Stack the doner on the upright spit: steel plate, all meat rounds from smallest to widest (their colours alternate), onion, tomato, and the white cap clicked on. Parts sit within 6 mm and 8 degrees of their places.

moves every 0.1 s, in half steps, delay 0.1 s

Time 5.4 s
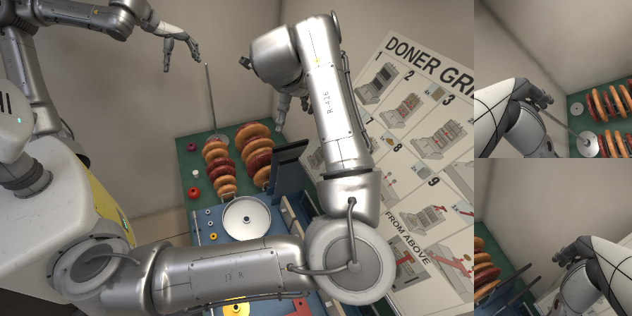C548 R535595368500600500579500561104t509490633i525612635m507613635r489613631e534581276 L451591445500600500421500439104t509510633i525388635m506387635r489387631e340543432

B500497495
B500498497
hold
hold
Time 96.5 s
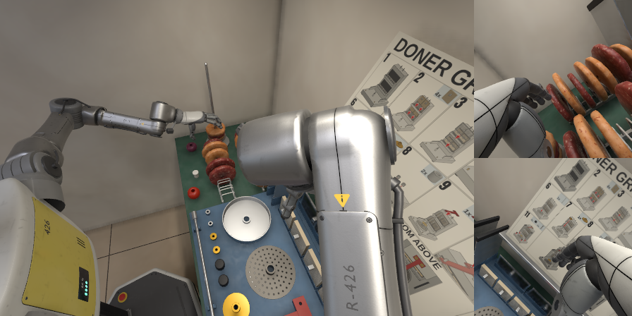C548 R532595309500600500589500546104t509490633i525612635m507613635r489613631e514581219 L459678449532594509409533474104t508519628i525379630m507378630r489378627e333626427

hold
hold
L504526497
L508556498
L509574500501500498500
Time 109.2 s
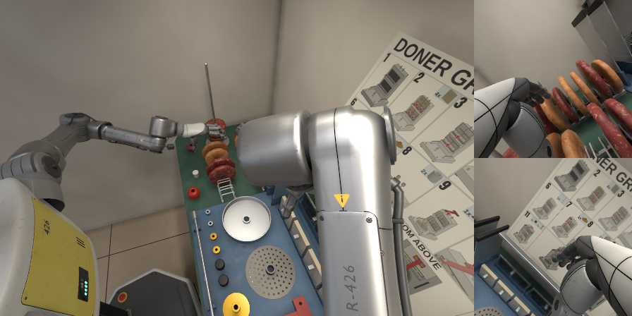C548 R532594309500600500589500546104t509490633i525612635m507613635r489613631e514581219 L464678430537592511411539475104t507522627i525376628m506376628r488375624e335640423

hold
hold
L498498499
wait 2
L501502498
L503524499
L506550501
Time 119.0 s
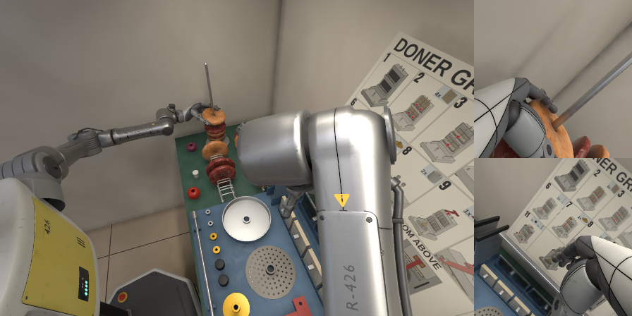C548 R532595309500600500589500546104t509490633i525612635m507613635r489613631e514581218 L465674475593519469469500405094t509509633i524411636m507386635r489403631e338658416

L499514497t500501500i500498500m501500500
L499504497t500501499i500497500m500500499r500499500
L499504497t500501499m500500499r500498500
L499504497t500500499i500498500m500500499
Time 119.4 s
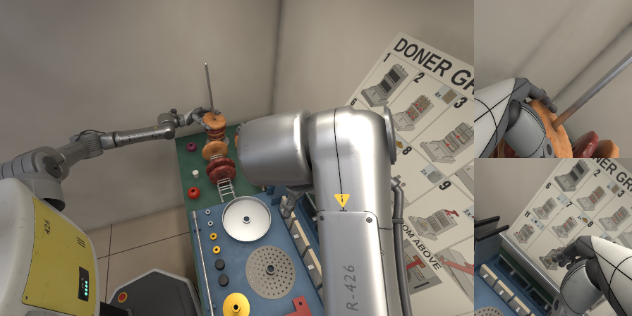C548 R532595309500600500589500546104t509490633i525612635m507613635r489613631e514581218 L465679475593520470469500405099t509511632i524409636m507383635r489403631e339659415

L499504497t500504498i500496500m500498498r500496500
Lt499508496i500490500m500495496r501491500
L499498497t499511495i500484499m500491493r501484499
Lt498514495i500478495m500490493r501477495
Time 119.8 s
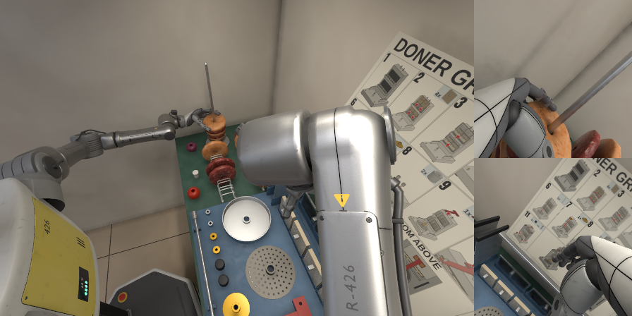C548 R532594309500600500589500546104t509490633i525612635m507613635r489613631e514581218 L465680475593520470469500405104t508514630i524404636m507381632r488400631e339658415

Lt498513494i500477491m500490493r500468486
Lt499508495i500482490r500474485
Lt500504497i500488492m500498498r500485489
L495496497t500500501m500501500r500502499
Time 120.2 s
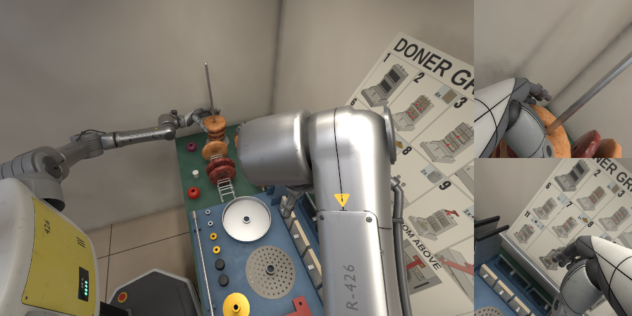C548 R532595309500600500589500546104t509490633i525612635m507613635r489613631e514581219 L465681475593520470469500405104t506530623i524378629m507369624r489367620e339658415

L478492502t500499502m500503502r500507504
L460482503t500499501i500499500r500506503
L442464489502502501500t500499500i500499500m499500500r500504503
L437444470505504503500t499497501i500502501m500501500
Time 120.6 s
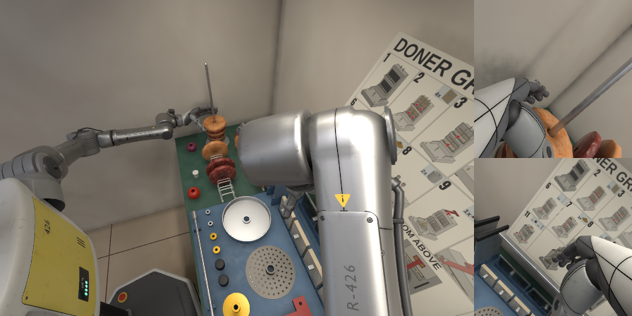C548 R532595309500600500589500546104t509490633i525612635m507613635r489613631e514581219 L461679476593520470469500405104t507527626i524372624m507371625r489369620e335655416

L443432450515508510500t500500499i500500501m500501501
L455428436524512515500t500499500i500501500m500501500
L468434430527516517500t499496502i500504502m500502501
L477442430529518518500t500501500i501500500m500500501
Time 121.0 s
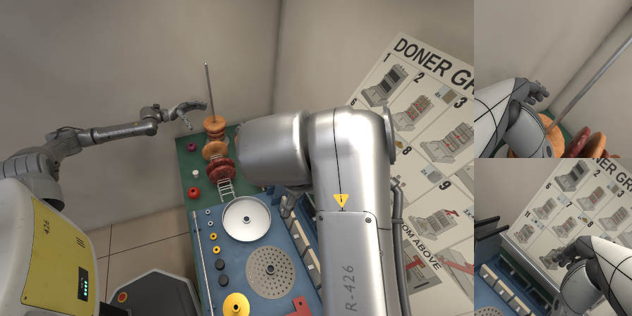C548 R532594309500600500589500546104t509490633i525612635m507613635r489613631e514581218 L449667467590530468465507407104t507526626i524372625m507372625r489371622e320650412

L488454431529518518500t500501500m500500501
L497462432528518520500i500497499e478444511
L505470434528516520500e491452513
L513478434529516518500
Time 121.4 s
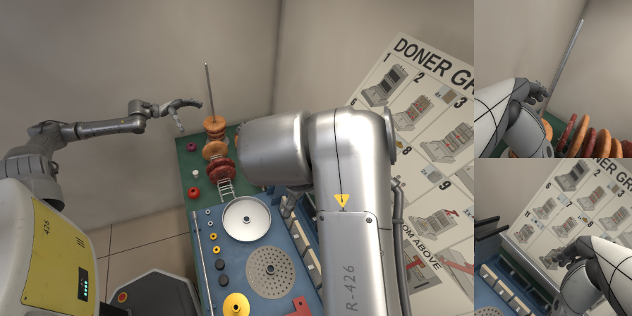C548 R532595309500600500589500546104t509490633i525612635m507613635r489613631e514581219 L445657453580550466452520415104t507526626i525372625m506372626r489371622e312640412

L524488436529518518500
L532498438528516520500
L543508439528516520500
L552516439528516520500
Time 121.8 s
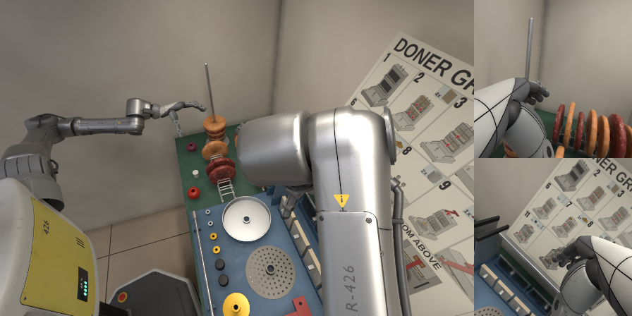C548 R532594309500600500589500546104t509490633i525612635m507613635r489613631e514581219 L449656440568567471439530427104t507526626i525372625m506372626r489371622e313635415

L558522441528516520500
L558528441529516518500
L556528440529516518500
L553530438528516520500
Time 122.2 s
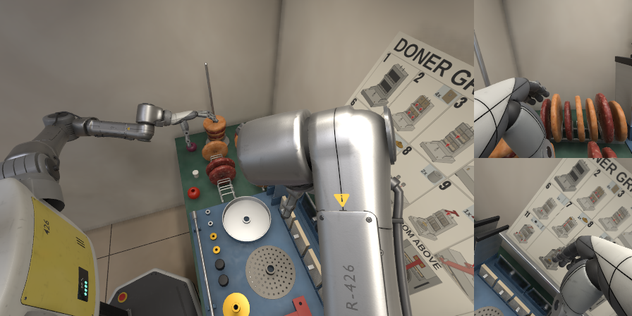C548 R532595309500600500589500546104t509490633i525612635m507613635r489613631e514581219 L461662427554582480426534442104t507526626i525372625m506372626r489371622e326638421

L545530436528516520500
L539530434529516518500
L531530432529514518500
L523530433526514519500
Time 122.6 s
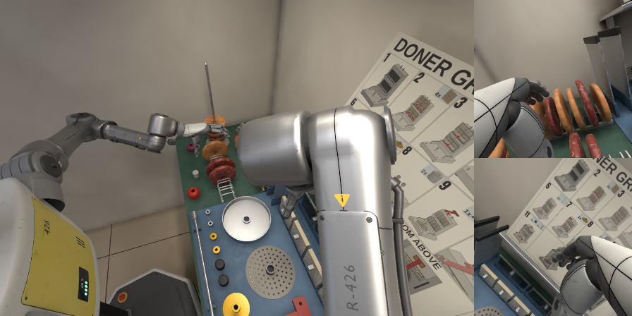C548 R532595309500600500589500546104t509490633i525612635m507613635r489613631e514581219 L471670415539592493415533458104t507526626i525372625m506372626r489371622e342642425

L514526441523514517500
L507520454518512512500
L501510473510506508500
hold
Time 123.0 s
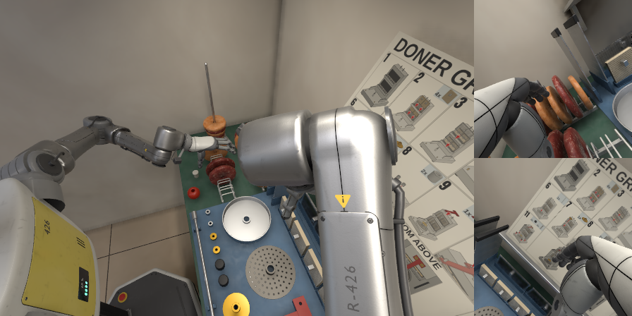C548 R532595309500600500589500546104t509490633i525612635m507613635r489613631e514581219 L474676403528596507408529472104t507526626i525372625m506372626r489371622e354647425

L496498498500500500500
hold
hold
hold
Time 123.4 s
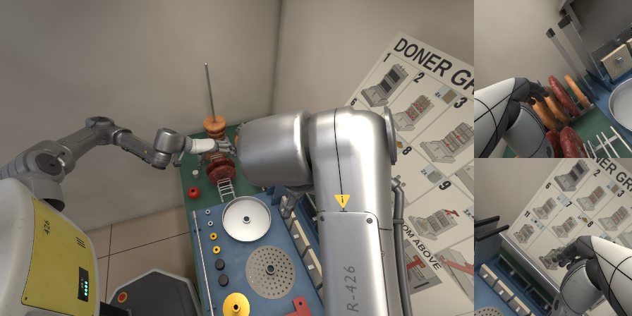C548 R532595309500600500589500546104t509490633i525612635m507613635r489613631e514581218 L474676402527596508408528473104t507526626i525372625m506372626r489371622e355647425

hold
L500498500
L500500500e504494505
Le504492505
hold
L498498499
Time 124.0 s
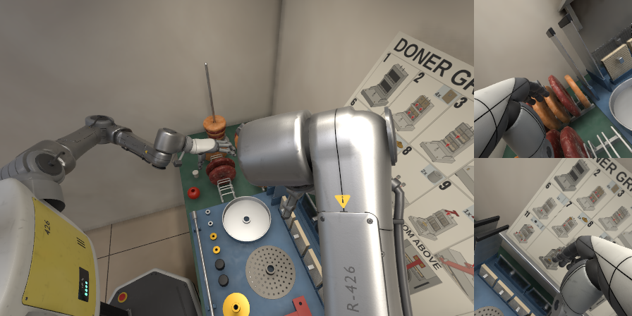C548 R532595309500600500589500546104t509490633i525612635m507613635r489613631e514581219 L474676402527596508408528473104t507526626i525372625m506372626r489371622e355646426

hold
L500512500
L503540499
L504564500
L506576501500502500500
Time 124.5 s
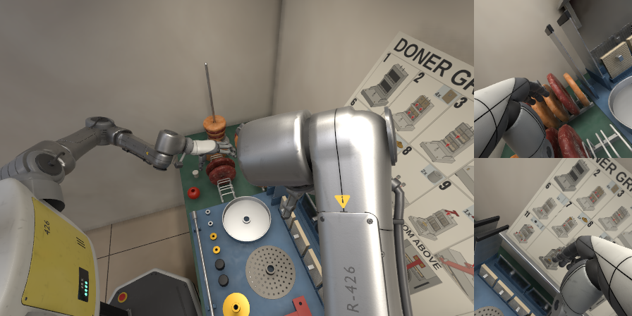C548 R532595309500600500589500546104t509490633i525612635m507613635r489613631e514581219 L474681403527596508408528473104t507526626i525372625m506372626r489371622e355649424

L506576501
L505572498
L504560497
L503546499
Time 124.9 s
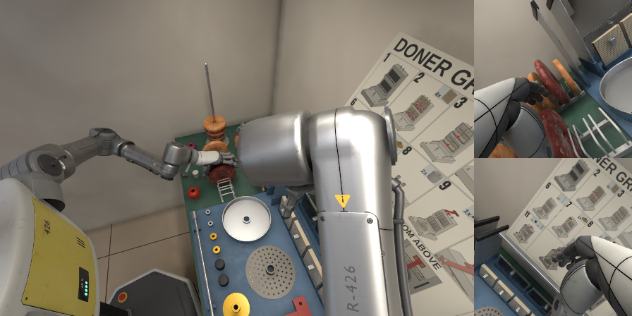C548 R532595309500600500589500546104t509490633i525612635m507613635r489613631e514581219 L476697403527596507407528474104t507526626i525372625m506372626r489371622e354659419

L502530501
hold
hold
hold
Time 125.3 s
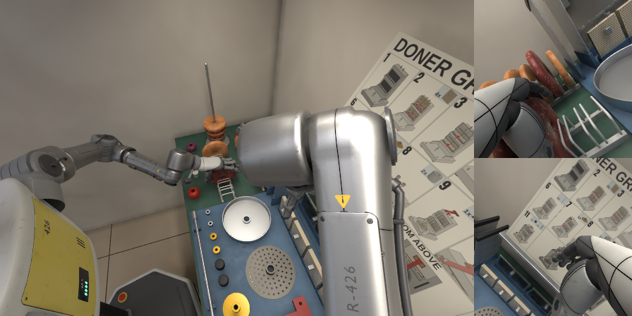C548 R532595309500600500589500546104t509490633i525612635m507613635r489613631e514581219 L477705403527596508408528474104t507526626i525372625m506372626r489371622e354663416

Lt500499500i500505503m500504503r500505503
Lt501495501i500508506m500508505r500508505
Lt501491503i500511507m500511507r500511507
Lt501489505i500512507m500511507r500511507
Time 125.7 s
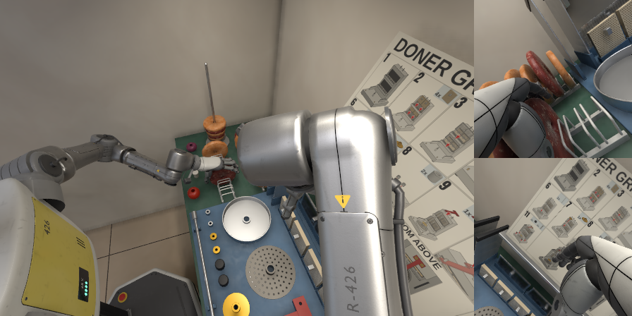C548 R532595309500600500589500546104t509490633i525612635m507613635r489613631e514581219 L477704403527596508408528474104t507523627i525377629m506377630r489377625e354663416

Lt501490505i500512505m500500499r500511505
Li500507503m500499498r500511503
Lt499508496i500505501r500505501
Lt499511495i500504501r500504500
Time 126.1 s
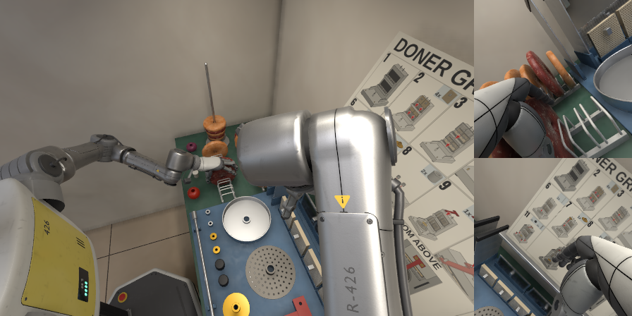C548 R532594309500600500589500546104t509490633i525612635m507613635r489613631e514581219 L476704403527596508408528474104t508516630i525389635m506377630r489390631e354663416

Lt498504498i500505501m500504501r500498500
Lt499491503i500508502m500506501r500499500
Lt499481506i500511502m500508501
Lt498485505m500507502
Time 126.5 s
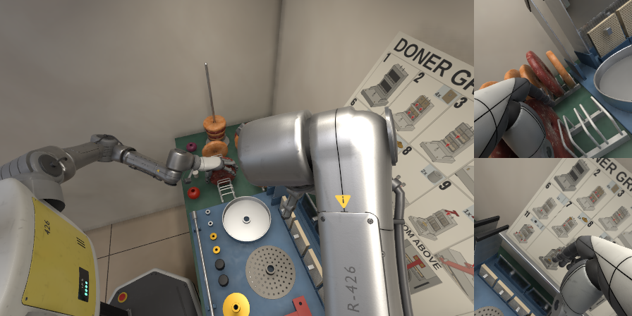C548 R532595309500600500589500546104t509490633i525612635m507613635r489613631e514581219 L477704403527596508408528474104t508519629i524397637m507380630r489390631e354663416

Lt499482503i500512500m500514505r500503500
Lt499484502i500508499m500515505r500507500
Lt499485502i500507499m500516505r500508500
Lt498489501i500503499m500521504r500506500
